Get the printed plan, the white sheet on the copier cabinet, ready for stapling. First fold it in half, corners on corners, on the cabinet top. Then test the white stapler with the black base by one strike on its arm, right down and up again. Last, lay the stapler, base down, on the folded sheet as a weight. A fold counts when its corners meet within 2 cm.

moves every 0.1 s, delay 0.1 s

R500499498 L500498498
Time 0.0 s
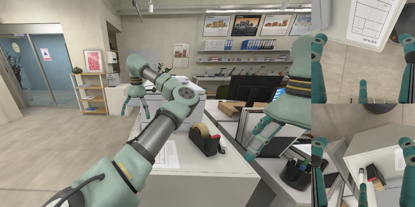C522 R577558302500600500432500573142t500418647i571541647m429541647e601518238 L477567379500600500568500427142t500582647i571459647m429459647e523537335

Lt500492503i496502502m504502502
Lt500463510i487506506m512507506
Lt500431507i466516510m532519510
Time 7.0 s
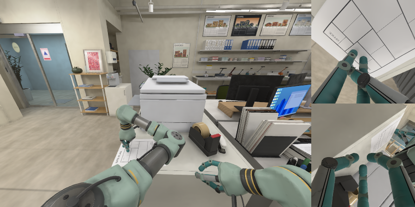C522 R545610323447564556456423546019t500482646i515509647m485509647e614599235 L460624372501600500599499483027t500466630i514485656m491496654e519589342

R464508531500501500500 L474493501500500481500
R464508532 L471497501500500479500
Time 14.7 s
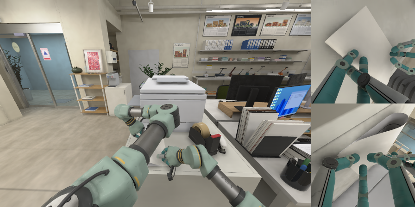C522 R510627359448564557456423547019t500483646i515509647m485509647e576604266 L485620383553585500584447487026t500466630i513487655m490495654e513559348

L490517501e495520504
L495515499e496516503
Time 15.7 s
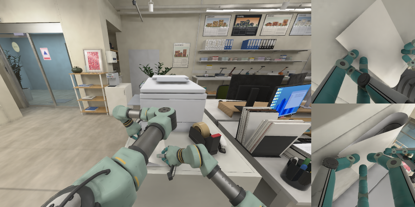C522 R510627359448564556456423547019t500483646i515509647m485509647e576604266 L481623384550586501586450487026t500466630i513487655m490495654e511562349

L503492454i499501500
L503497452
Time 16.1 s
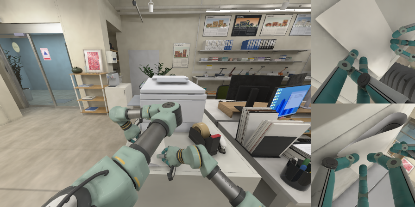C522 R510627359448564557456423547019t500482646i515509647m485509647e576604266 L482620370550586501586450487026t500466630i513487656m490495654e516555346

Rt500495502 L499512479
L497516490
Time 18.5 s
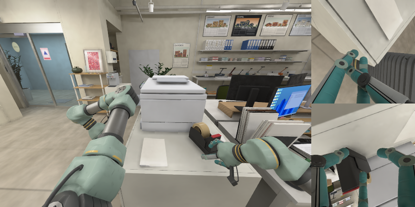C522 R570609344479574564435441548063t500460647i534520647m466520647e612583246 L441613368562579501578439487026t500466630i513487655m490495654e469541357

R562494502502503488500
R560494511501503488500
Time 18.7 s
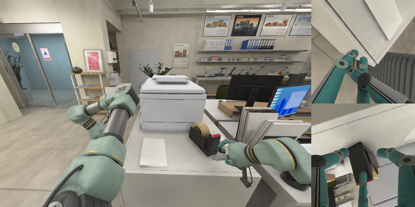C522 R581608343485574565432444548063t500460647i534520647m466520647e615581242 L441613368561579501578439487026t500466630i513487655m490495654e468541357

R555495521502503488500
R550495529502503488500 L499499499
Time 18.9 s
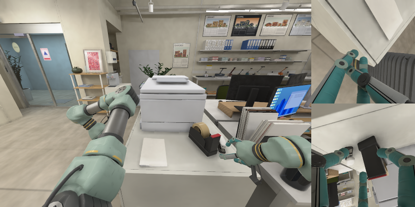C522 R592607346491575566429449549063t500460647i534520647m466520647e616579241 L440613368561579501578439487026t500466630i513487655m490495654e468541357

R540497536502503489500
R531497541502503489500
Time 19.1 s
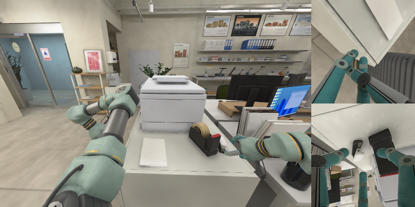C522 R600607351498574567427453549063t500460647i534520647m466520647e615577242 L440613368561579501578439487026t500466630i513487655m490495654e468541357

R522498545502503490500
R516498546502503490500
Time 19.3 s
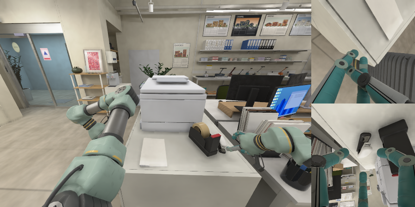C522 R606607359503574567425457550063t500460647i534520647m466520647e611575248 L440613368561579501578439487026t500466630i513487655m490495654e468541357

R512498543502503491500
R509498536502502492500
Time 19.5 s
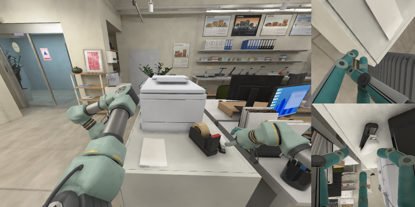C522 R609607367508573568423461551064t500460647i534520647m466520647e605573255 L440613368561579501578439487026t500466630i513487655m490495654e468541357

R506498523
R503498510501501497500
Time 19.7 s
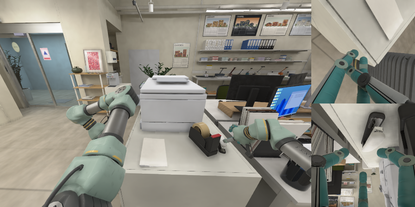C522 R611607373512572568422464551064t500460647i534520647m466520647e598572261 L440613368561579501578439487026t500466630i513487655m490495654e469541357

hold
hold
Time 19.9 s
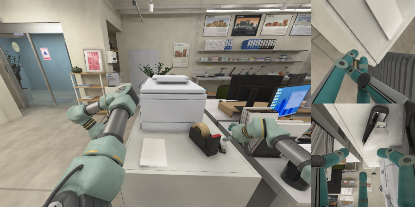C522 R612607375513572568422465552064t500460647i534520647m466520647e594571264 L441613367561579501578439487026t500466630i513487655m490495654e469541357

hold
hold
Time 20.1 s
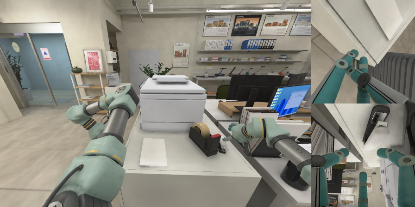C522 R612606375514572568422465552064t500460647i534520647m466520647e594571265 L440613368561579501578439487026t500466630i513487655m490495654e469541357

R498499498
R497499497
hold
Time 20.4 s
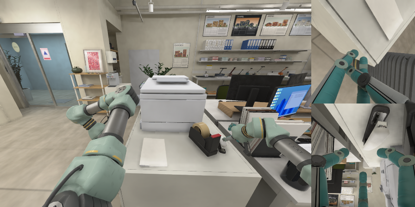C522 R612607375514572568422465552064t500460647i534520647m466520647e594571265 L440613368561579501578439487026t500466630i513487655m490495654e469541357

R498499496
hold
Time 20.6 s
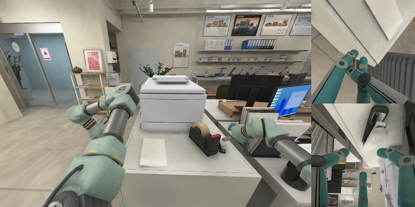C522 R611607375514572568422465552064t500460647i534520647m466520647e594571264 L440613368562579501578439487026t500466630i513487655m490495654e469541357

hold
hold
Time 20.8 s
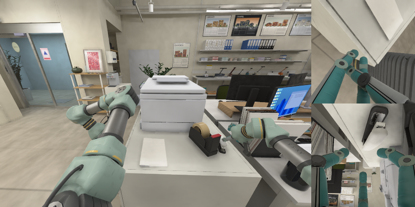C522 R611607375514572568422465552064t500460647i534520647m466520647e594571264 L440613368561579501578439487026t500466630i513487655m490495654e468541357

R501504498
R502509498500500501500
R501515497
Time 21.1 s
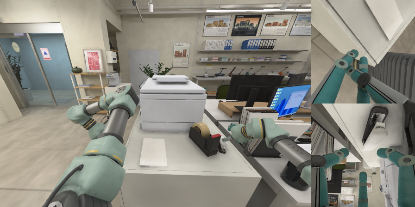C522 R611607375514572568422465552064t500460647i534520647m466520647e594571264 L440613368561579501578439487026t500466630i513487655m490495654e469541357

R500518497
R499520497
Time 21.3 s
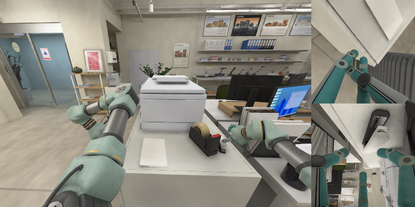C522 R612610375513572568422465552064t500460647i534520647m466520647e594573264 L440613368561579501578439487026t500466630i513487655m490495654e469541357

R499521497
R499517498
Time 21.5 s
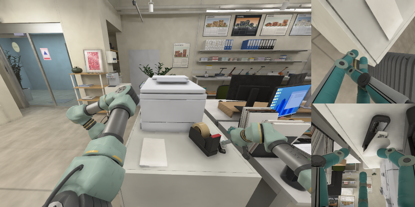C522 R612613375513572568422465552063t500460647i534520647m466520647e594575264 L440613368561579501578439487026t500466630i513487655m490495654e469541357

hold
R500498499i503500501
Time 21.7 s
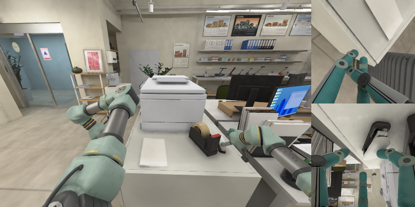C522 R612616375513572568422464552063t500460647i532520646m466520647e594577264 L441613368562579501578439487026t500466630i513487655m490495654e469541357

R500488499i506499502
R500477500
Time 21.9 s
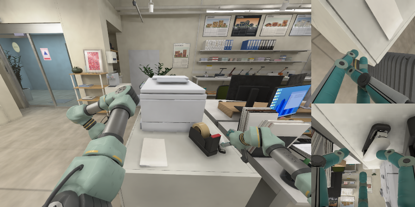C522 R612617375512572569422464552062t500460647i530521646m466520647e594577265 L441613368562579501578439487026t500466630i513487655m490495654e469541357

R497473502501499499500i507499501
R493478507506496498500
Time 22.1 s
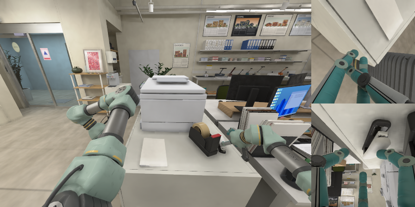C522 R612614375513572568422464552062t500460647i532520647m466520647e593575265 L441613368561579501578439487026t500466630i513487655m490495654e469541357

R490489512512493498500
R489499515515492498500i499500500
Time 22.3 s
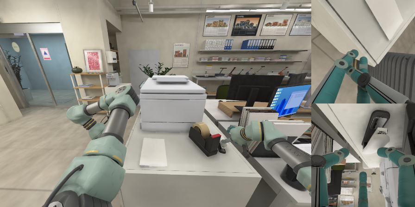C522 R611610376512571570421464550065t500460647i536519647m466520647e593573265 L440613368561579501578439487026t500466630i513487655m490495654e469541357

R491503515514493498500
R493501510510495499500i497500500
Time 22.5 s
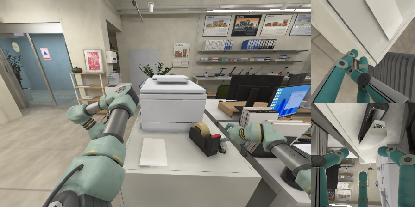C522 R609609380510564576419461543065t500460647i537520647m466520647e594576264 L441613368562579501578439487026t500466630i513487655m490495654e469541357

hold
hold
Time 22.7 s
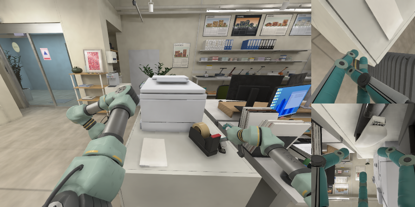C522 R608610383507559581417459537064t500460647i536520647m466520647e592579265 L440613368561579501578439487026t500466630i513487655m490495654e468541357

hold
hold
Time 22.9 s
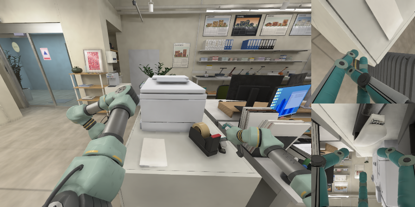C522 R608610383507558582416459536064t500460647i535520647m466520647e593580264 L440613367561579501578439487026t500466630i513487655m490495654e469541357

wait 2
R500498497
hold
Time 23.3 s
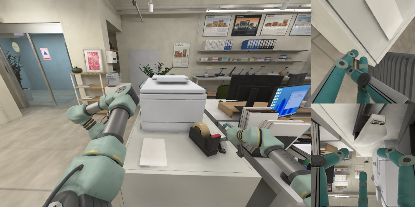C522 R608610383507558582416459536064t500460647i535520647m466520647e593580264 L440613368562579501578439487026t500466630i513487655m490495654e469541357

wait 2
R498506498
R497514499
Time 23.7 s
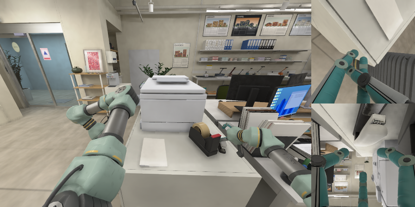C522 R608610383507558582416459536064t500460647i535520647m466520647e593580265 L440613368561579501578439487026t500466630i513487655m490495654e469541357

R496521499
R497521498
